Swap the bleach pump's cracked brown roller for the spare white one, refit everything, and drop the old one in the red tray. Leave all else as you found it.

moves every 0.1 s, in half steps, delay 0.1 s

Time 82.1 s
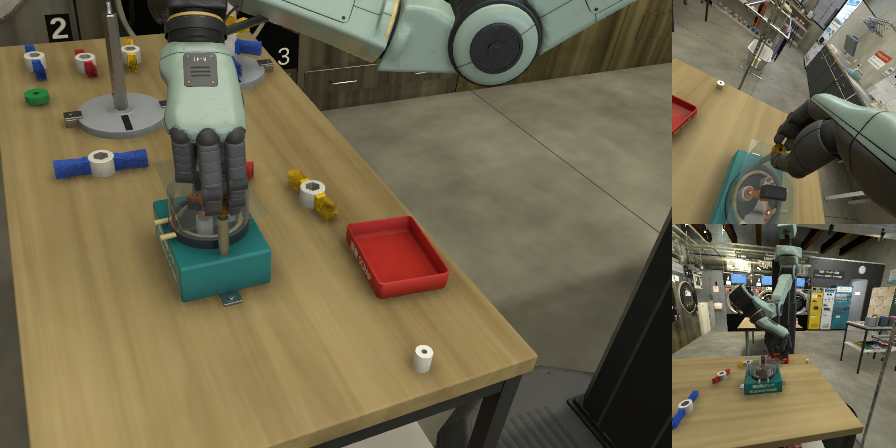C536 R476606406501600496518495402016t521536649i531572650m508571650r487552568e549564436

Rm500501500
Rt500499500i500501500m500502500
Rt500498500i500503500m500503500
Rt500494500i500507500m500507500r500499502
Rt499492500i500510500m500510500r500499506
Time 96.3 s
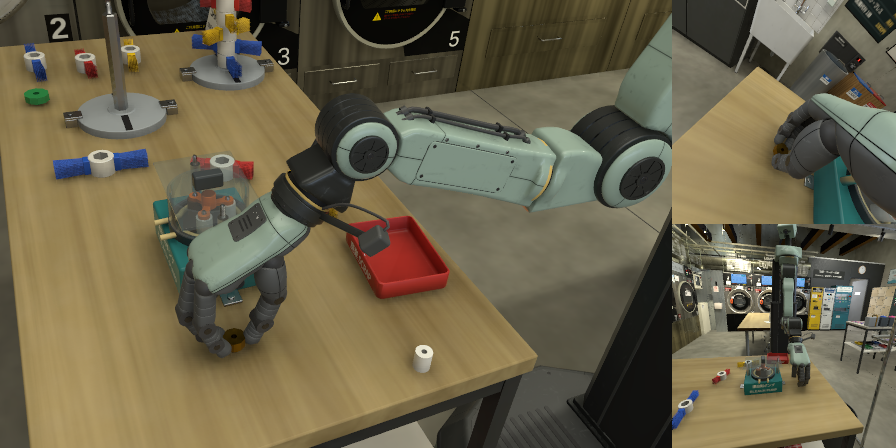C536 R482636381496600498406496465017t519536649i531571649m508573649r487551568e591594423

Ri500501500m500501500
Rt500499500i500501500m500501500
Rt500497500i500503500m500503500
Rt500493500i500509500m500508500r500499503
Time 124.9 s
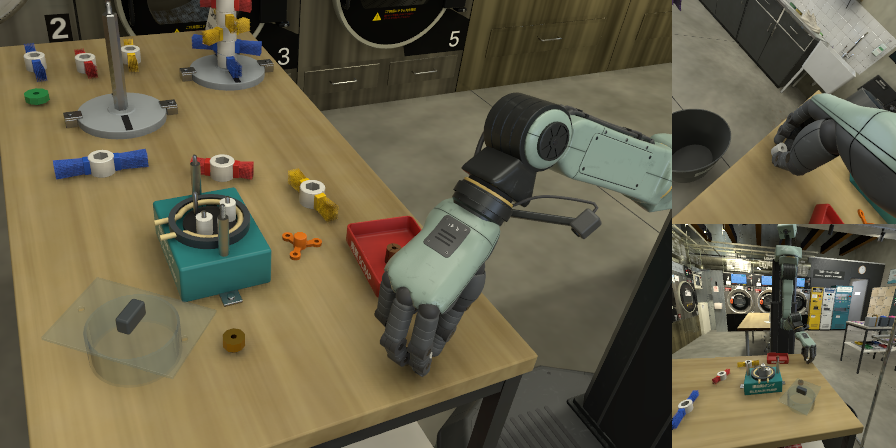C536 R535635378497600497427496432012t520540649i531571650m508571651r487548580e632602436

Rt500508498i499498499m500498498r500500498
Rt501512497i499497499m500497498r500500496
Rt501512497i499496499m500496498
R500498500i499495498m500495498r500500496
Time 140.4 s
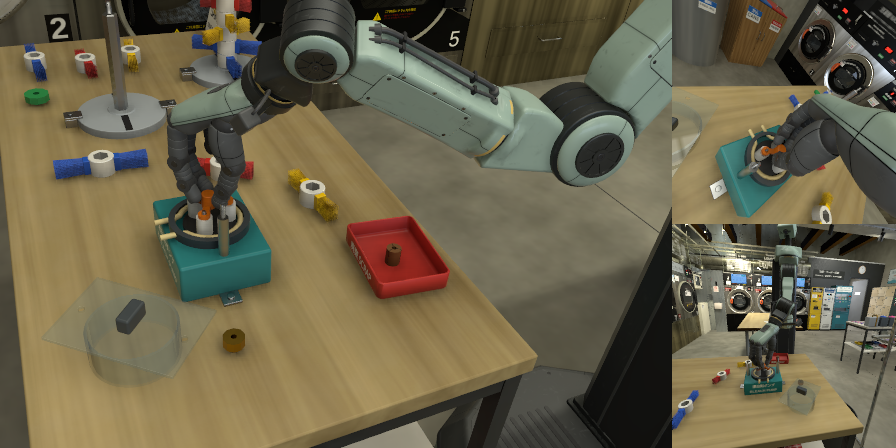C536 R469614420497600503415496553011t520539649i531569650m508570650r486551568e578588424

Rt500495500i500506500m500506500
Rt500493500i500509500m500510500r500498505
Rt500491500i500511500m500511500r500499506
Rt500494500m500507500r501499506
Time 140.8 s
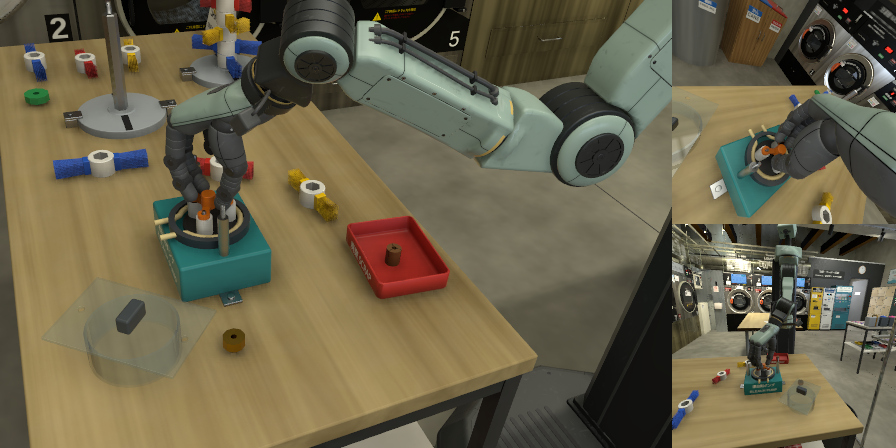C536 R469615420497600503415496553025t519534649i531577650m508578650r486550571e578588424

Rt500497500r501499506
Rr500499505
Rr500499504
hold
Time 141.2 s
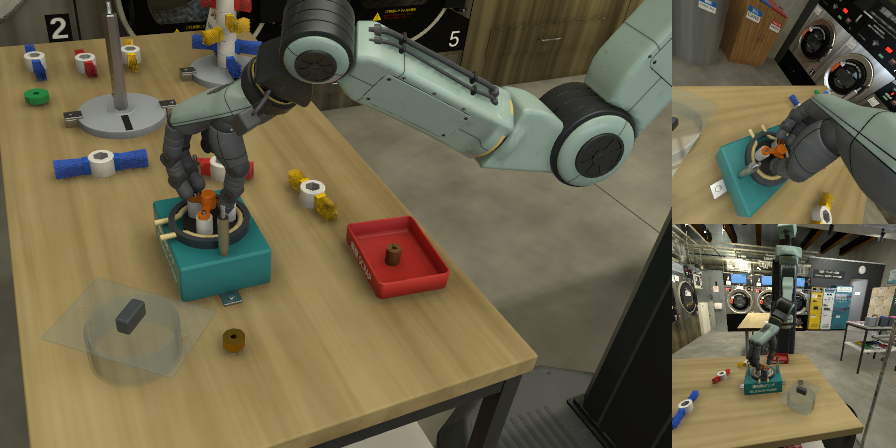C536 R469615420497600503415496553035t519529649i531583650m508583650r486549578e578588424

R500492500
R500478500
R501458496
R499442492
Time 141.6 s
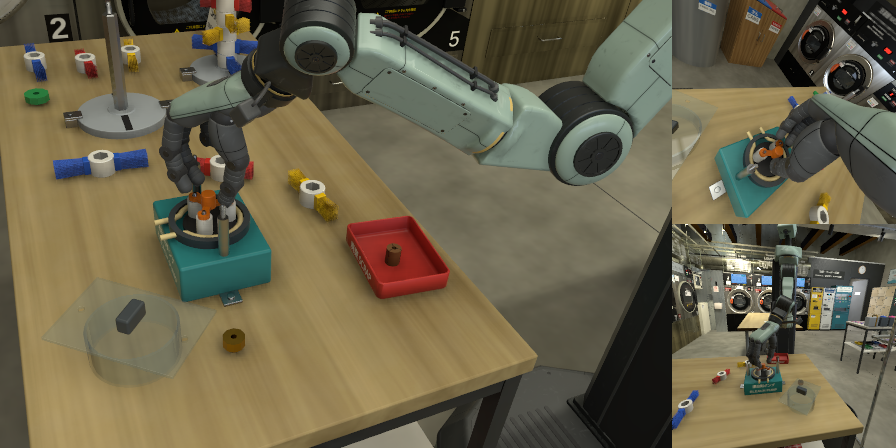C536 R469611420496600503415496552035t519529649i531583650m508583650r487548579e578588423

R491442478500496500500
R485460457500492498500
R481480442500490498500
R478490436500490500500
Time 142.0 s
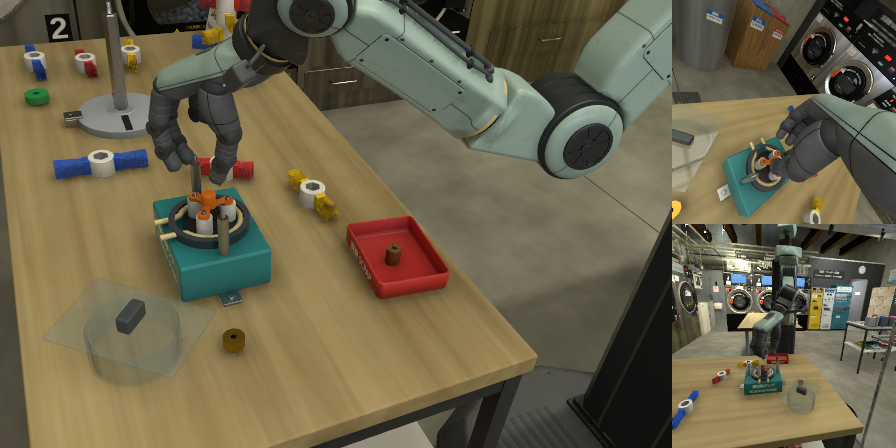C536 R467601413497600503413496549035t519529649i531583650m508583650r487548579e572584421

R478502438500490502500
R480514438500488500500
R477528431498486500500
R471540416498484502500
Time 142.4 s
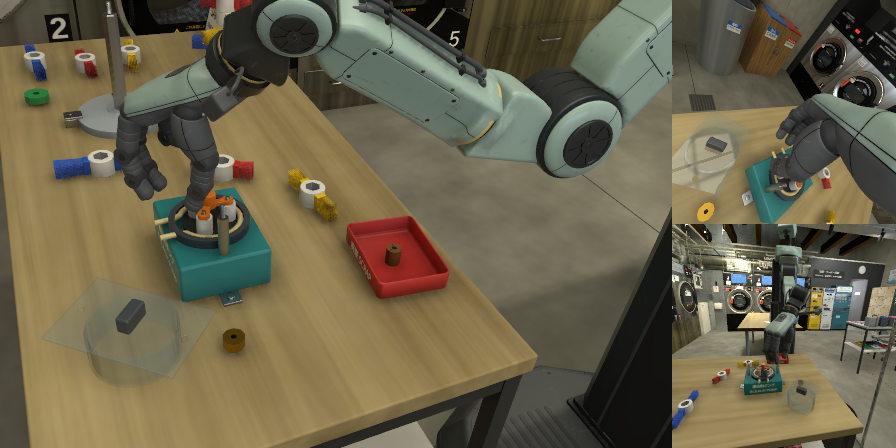C536 R462602399497600503409496541035t519529649i531583650m508583650r487548579e569581415

R469544412500484502500
R474540421500486502500
R481530440498490502500
R488518464498494502500
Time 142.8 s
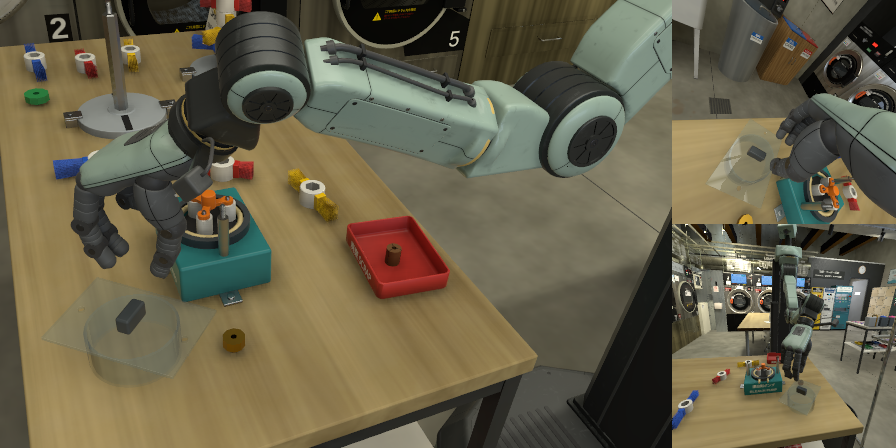C536 R456611381497600502405496531035t519529649i531583650m508583650r487548579e566576408

R493508481498496502500
R497504493
hold
R500500500
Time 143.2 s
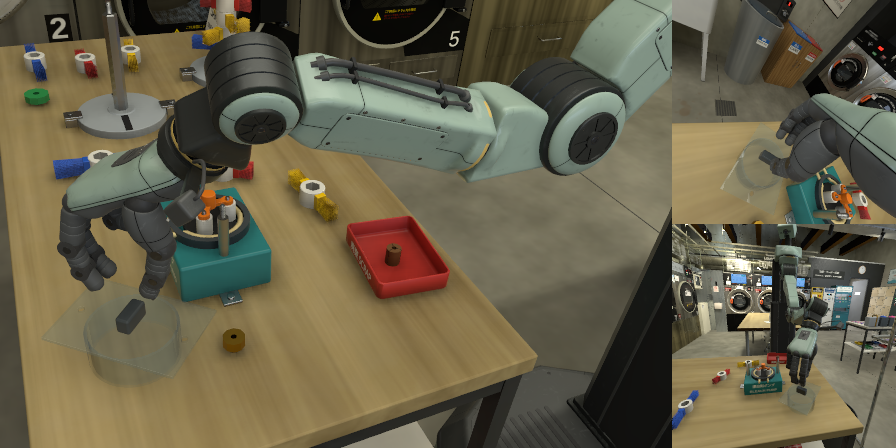C536 R455613377496600501404496529035t519529649i531583650m508583650r487548579e564575406

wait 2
R500512500
R502524500
R502538500
R500546500
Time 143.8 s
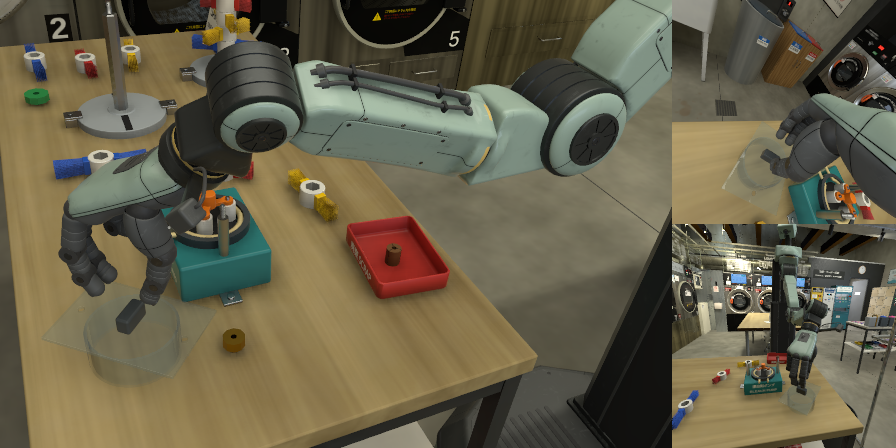C536 R455616377496600501404496529035t519529649i531583650m508583650r487548579e565575407

R500540500
R500526500
R500512500
hold
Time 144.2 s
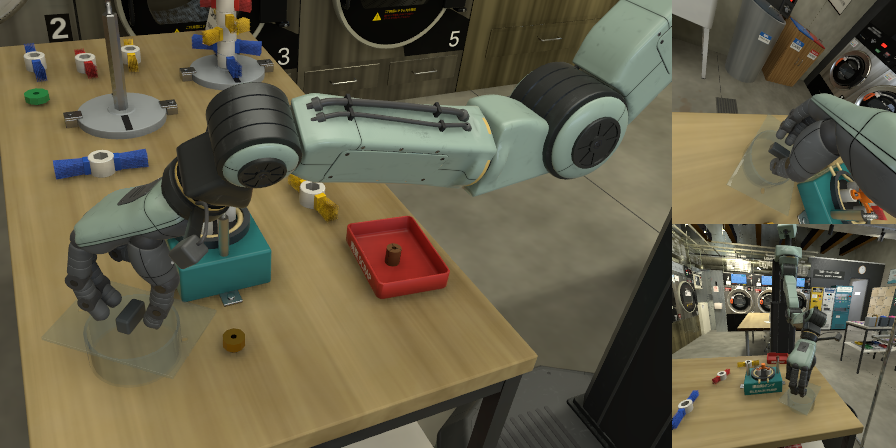C536 R455624377496600501404496529035t519529649i531583650m508583650r487548579e566576407

hold
Rt500503500i500498500m500498500
Rt500506500i500495500m500494500
Rt500506500
Rt500505500i500495500m500494500
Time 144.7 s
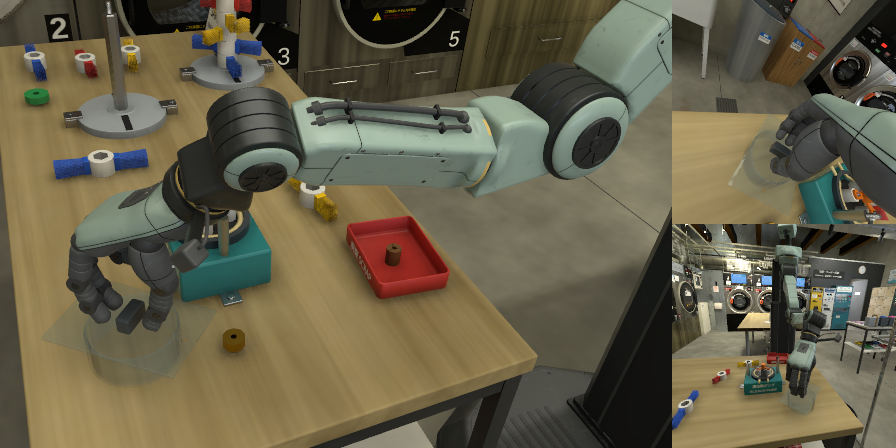C536 R455624377496600501404496529030t519532649i531581650m508581650r487548579e566576407

Rt500505500i500495500m500494500
Rt500505500i500495500m500494500
Rt500505500i499495500m500494500
Rt500505500i499495500m500497500
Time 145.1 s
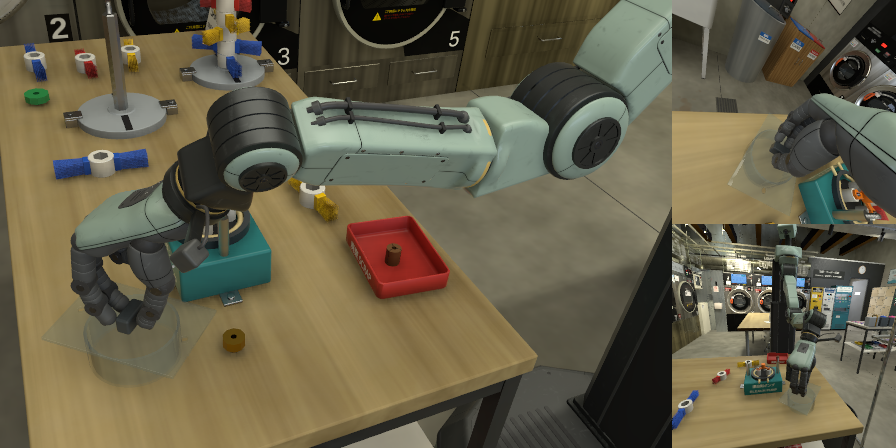C536 R455624377496600501404496529016t520538649i531574650m508573650r487548579e566576407

Rt500500499i500495500m500499499
Rt500504498i500499499m500496498
Rt501511497i499496498m500493497r500500498
Rt502518495i499495498m500491497r500500496
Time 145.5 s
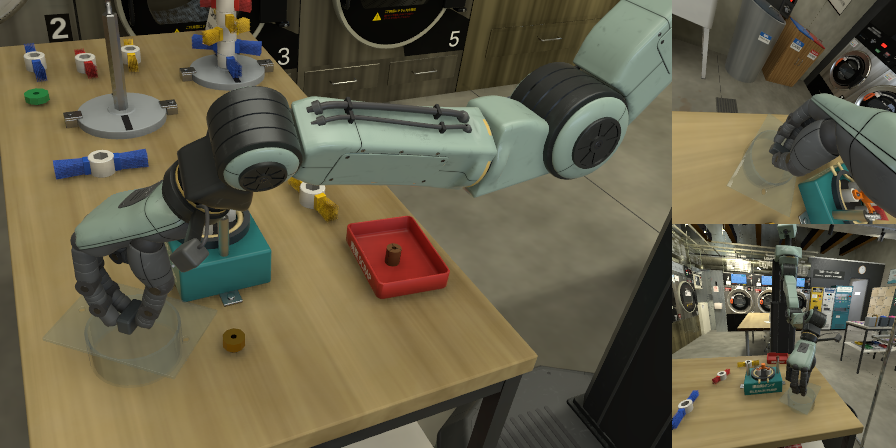C536 R455624377496600501404496529014t519538649i531571650m508571650r487548579e566576407

R500496500t502519495i499493498
R500486502m499491496r500500496
R502472502r500500497
R505450509500504500500r500500497
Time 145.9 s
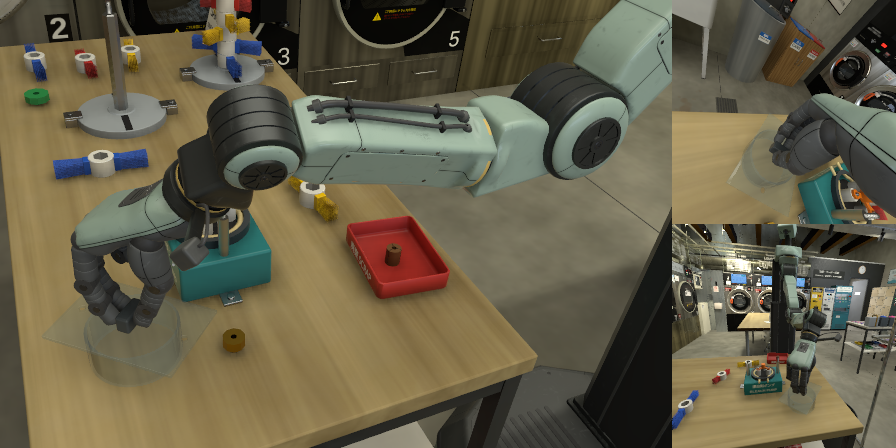C536 R455623377496600501404496529011t520541649i531571650m509571651r487549575e566576407

R507430519500512500500r500501497
R510418536500520500500
R514416549500526500500i498492497r500501497
R518414553500530498500
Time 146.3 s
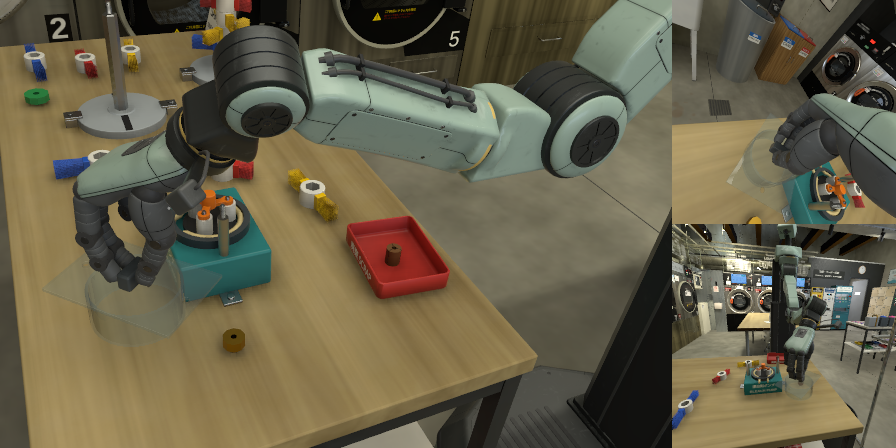C536 R457610382495600501407495537011t520541649i531571650m508571650r487549571e565576407

R516414551502530498500t501517494r500501497
R515426545502528498500
R514444541500526498500
R515466545500526498500
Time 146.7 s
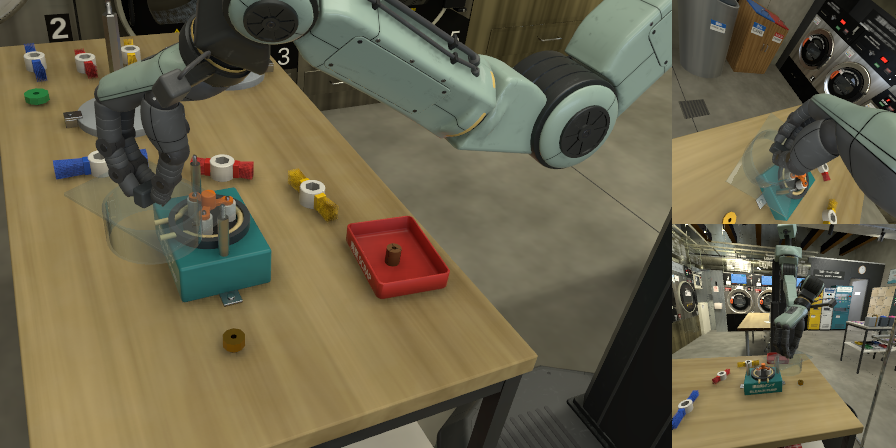C536 R460592393496600502417495556011t520541649i530571650m508570650r487551568e562573408

R517484555502530498500
R522496568502538498500
R525498575500544500500
R525500571500542500500
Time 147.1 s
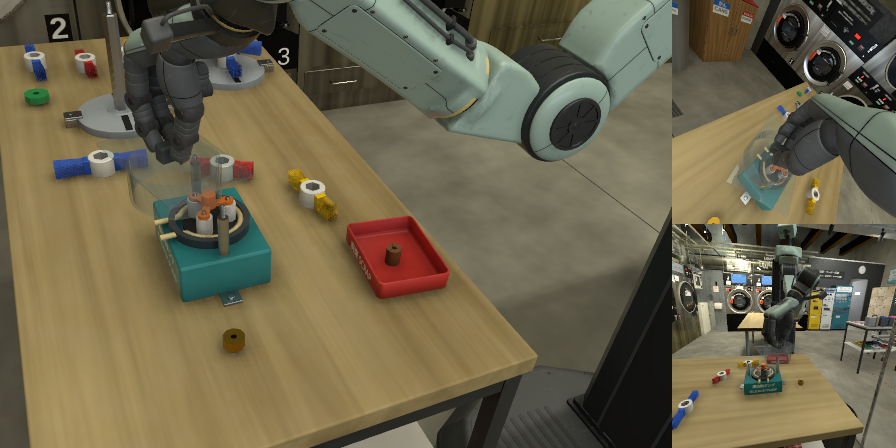C536 R464588405497600503433496574011t520541649i530571650m508570650r487551568e561572410

R520504562502534498500
R515522545502526498500
R509538530500518498500
R504538513
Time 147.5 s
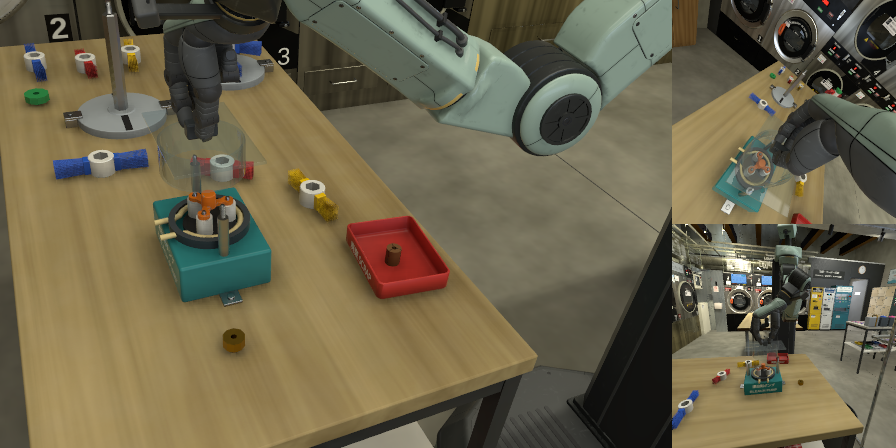C536 R469590418498600504455496589011t520541649i530571650m508570650r487551568e561573413

R501526504
R502514500
hold
Rt500517495r500501500
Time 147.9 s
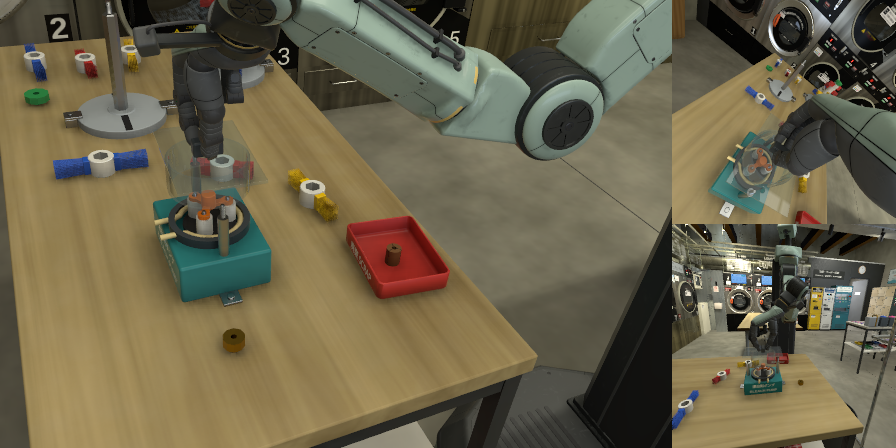C536 R469596420499600504458496591011t520541649i530571650m508570650r487551568e562575415

hold
hold
R498510500502498500500
R498522500502496500500
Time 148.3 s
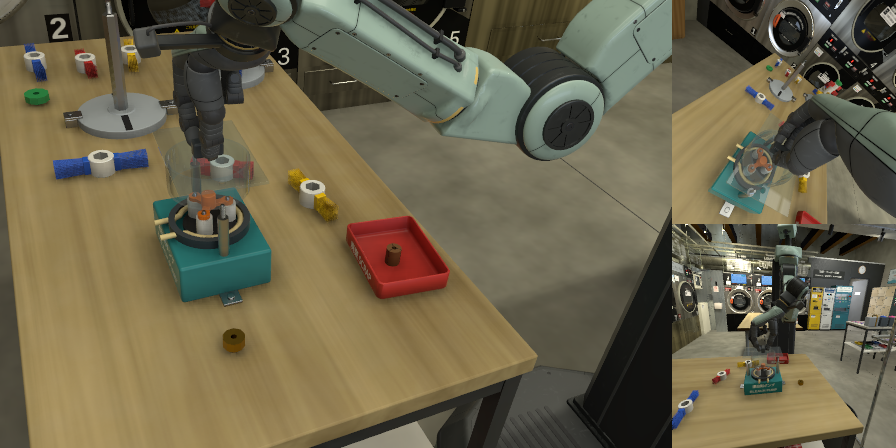C536 R469596420499600504458496590011t519541649i530571650m508570650r487551568e562575415

R500526500
R500524502
R500518502
R500512500
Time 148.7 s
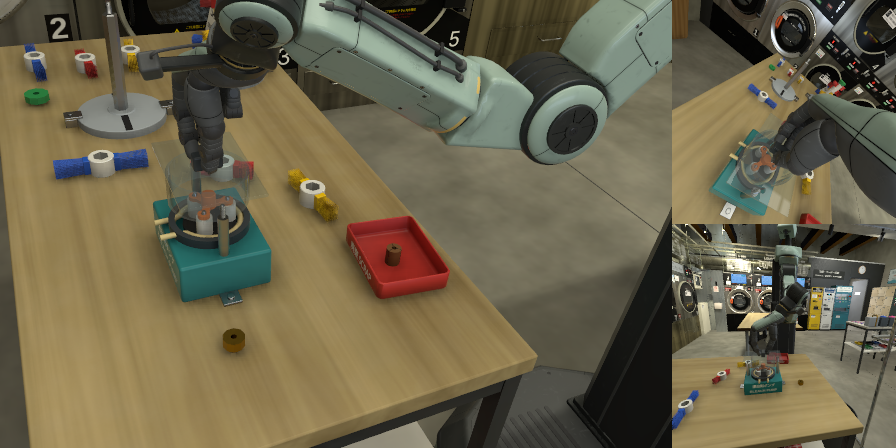C536 R469601420498600505456495590011t519541649i530571650m508570650r487552568e564577415

R500508500
R502506500
R500504500
R498502500
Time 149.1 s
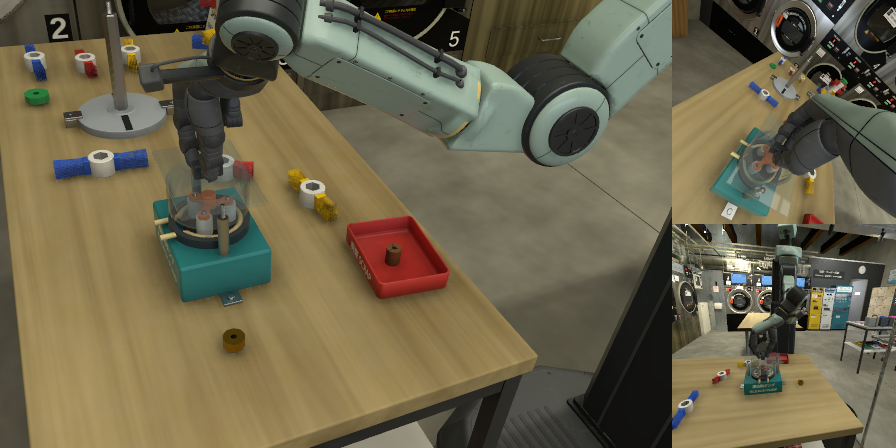C536 R469604420499600505456495590011t519541649i530571650m508570650r487552568e565577415

R498502500
R500504500
hold
R502502500
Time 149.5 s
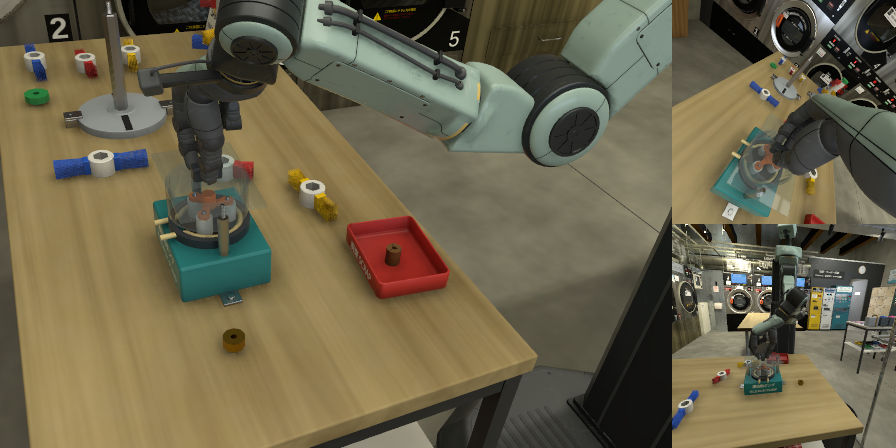C536 R469605420498600505456495590011t519541649i530571650m508570650r487552568e565578415

R504502501
R504502501
R502502500
R500504500
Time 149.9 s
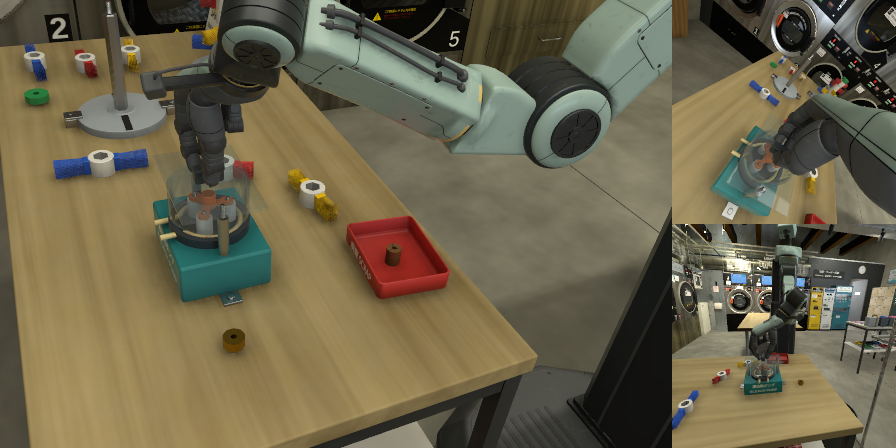C536 R469605420498600505456495590011t520541649i530571650m508570650r487552568e565578416

R500506500
R500508500
R500508500
R500506500
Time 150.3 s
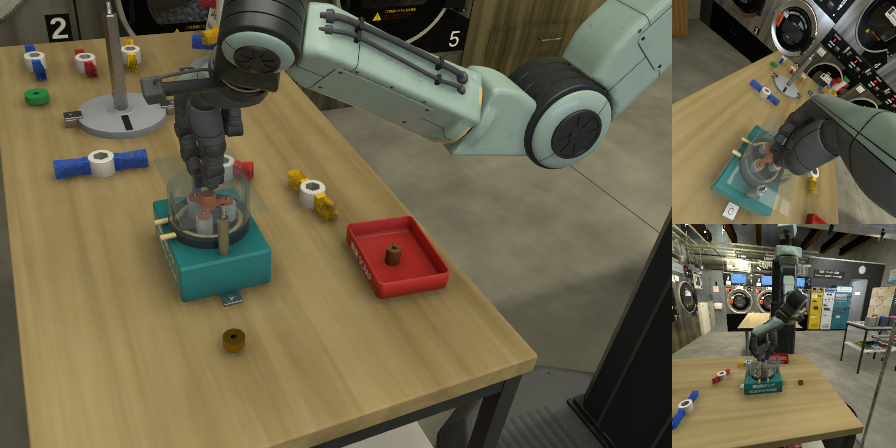C536 R469607420498600505456495590011t519541649i530571650m508570650r487552568e565578416

hold
hold
R500502500t500513496i500495498m500494497
Rt500504499i500498499m500498499
Rt500499500i500501500m500501500
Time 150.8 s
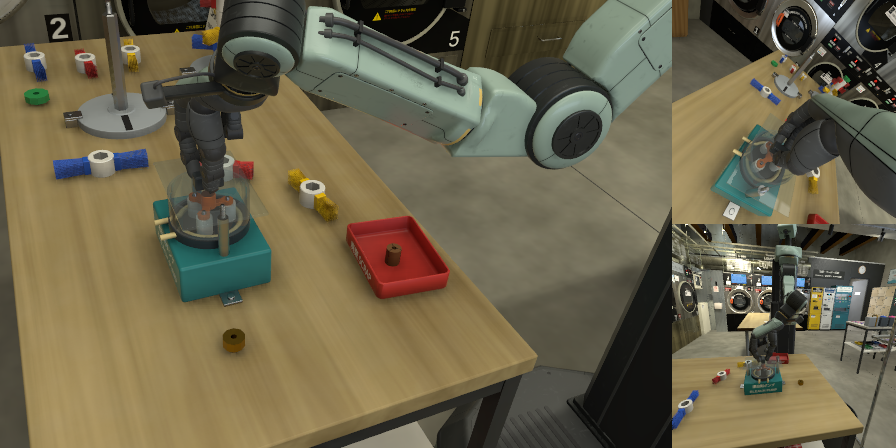C536 R469608420498600505456495590011t519541649i530571650m508571650r487552568e566578416

hold
Rt500499500
Rt500499500i500501500m500501500
Rt500497500i500503500m500503500
Rt500493499i500507500m500508499r500499503
Rt500491499i500510500m500510499r500497507
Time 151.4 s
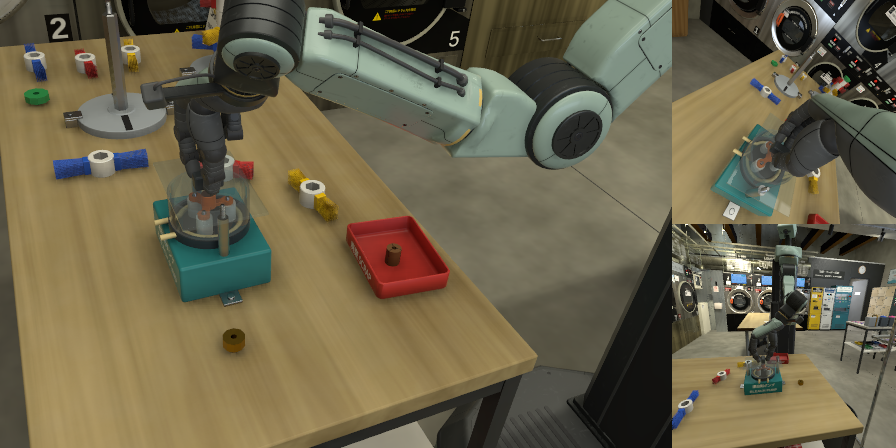C536 R469608420498600505456495590018t519537649i530574650m508574650r487552568e566578416

Rt500492500i500509500m500509500r500497508
Ri500505500m500505500r500499507
Ri500501500r500500505
R500496500
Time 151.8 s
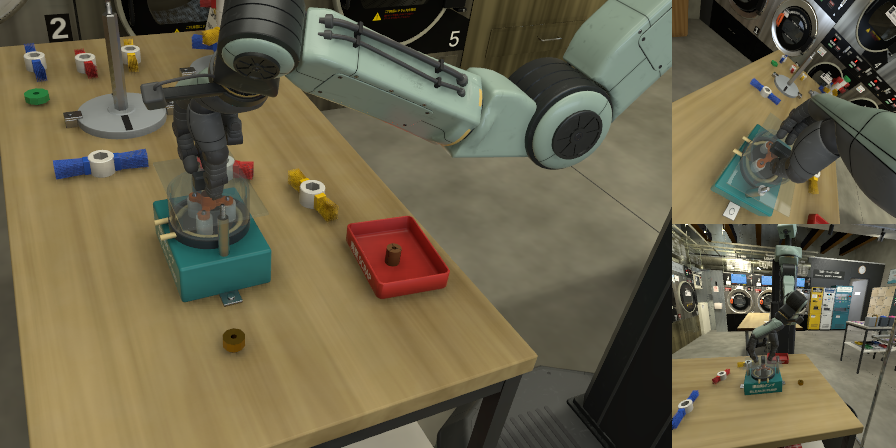C536 R469608420498600505456495590037t519528649i530584650m508584650r487549577e566578416

R500486500r500500502
R500472498500498500500t500501500
R503458494500492500500
R504452486500486500500
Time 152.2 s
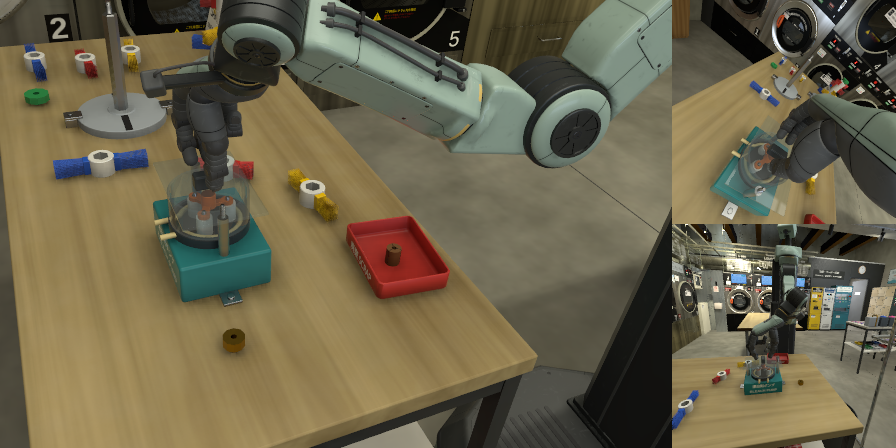C536 R469604420498600505455495589037t519528649i530584650m508584650r487549579e565578415

R508468475500474500500
R512488463500460500500
R516500450500448500500
R519504442500440500500
